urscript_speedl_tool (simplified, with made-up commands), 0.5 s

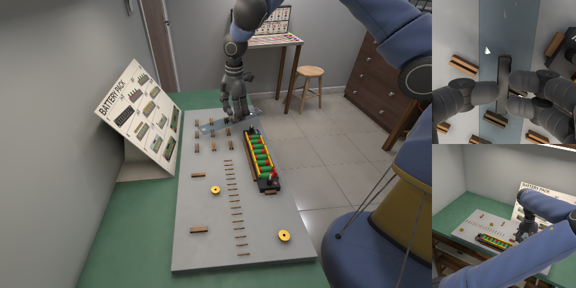R 42 433 678, -3 100 4, 48 5 -88, 7, tips 0 -16 159, 15 13 160, -15 13 161. Base. Camera 1332, -3 64 77, 100 5 0

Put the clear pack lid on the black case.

speedl(in_tool([-0.007, 0.078, -0.046, 0.00, -0.02, -0.46]), a=5)
rq_move(255)
set_thumb([0.000, 0.000, 0.000])
set_index([0.000, 0.000, 0.000])
set_middle([0.000, 0.000, 0.000])
set_base([0.000, 0.000, 0.000])
